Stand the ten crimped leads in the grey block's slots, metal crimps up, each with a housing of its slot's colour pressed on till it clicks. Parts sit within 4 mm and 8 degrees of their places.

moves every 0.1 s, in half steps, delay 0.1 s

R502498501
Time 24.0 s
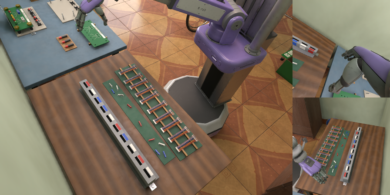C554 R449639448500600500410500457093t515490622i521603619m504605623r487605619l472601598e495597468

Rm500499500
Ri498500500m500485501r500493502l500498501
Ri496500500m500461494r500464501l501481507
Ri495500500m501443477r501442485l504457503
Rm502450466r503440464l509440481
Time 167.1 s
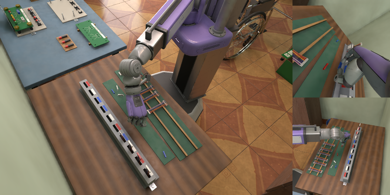C554 R502685354481597486545496411004t518530604i518565605m506533578r492530571l483531563e508634406

R552528496497536501500
R539538496497530501500
R528540499498526499500t499502499
R515536499500520500500i501496498m500500499r500500498
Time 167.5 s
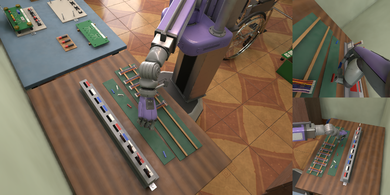C554 R512689353477597490523496403004t518530604i518565605m506533578r492530571l483531563e523637408

R508528501500514500500m500500498r500500497l501500500
R502516501500508500500m500500499
Rr500500499
Rt500502500i500498500m500500501
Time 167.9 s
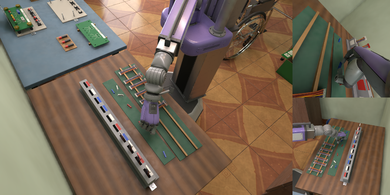C554 R514695353477597493513496401004t517530604i518565605m506533577r492530570l483531562e527642407

Rt500500501i499502502m500501505r500501503l500501505
hold
Rr499501503
Rm500501503r499501503
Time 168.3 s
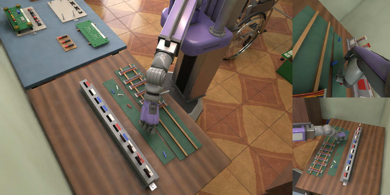C554 R514695353477597493512496401001t517532604i518563605m507534581r492530573l482531565e527642407

Rm500501503r500501503l500501502
Rm500501503l500501502
Rm500501503r500500502l500501502
Rm500501503l500500503
Rl500500502
hold
Rl500500501
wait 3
R504490501500512500500t501497500i500503500
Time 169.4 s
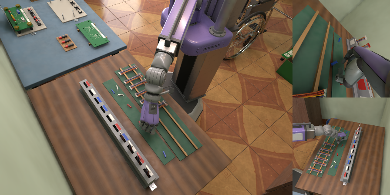C554 R514695353477597493512496401003t517532604i518564605m507536587r491531578l482532570e527642407

R506482502500526500500t500494501i499505500
R512480502500534500500
R516484501500536500500t500497500
R519490500499538502500i500501500
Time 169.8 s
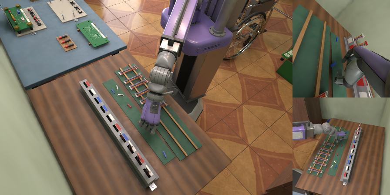C554 R515693353476597496502496400009t517528605i518567605m507536587r491531578l482532570e531640407

R516496501499538502500t500500499
R513502500500538500500
R510506501500536500500
R504504499500524500500
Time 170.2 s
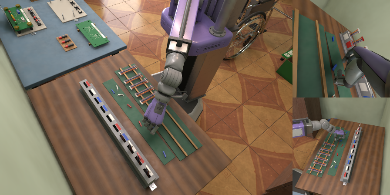C554 R518692353475597501477496403011t517526604i517569605m507536587r491531578l482532570e540640404

hold
R499498502500502500500
hold
hold
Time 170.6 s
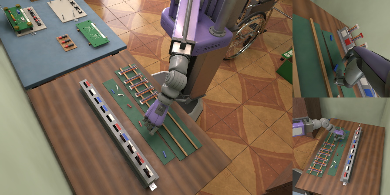C554 R519693353476597505464496407011t517526604i518569605m507536587r491531578l482532570e542640403

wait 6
R499490502
R499482502
R499482502
hold
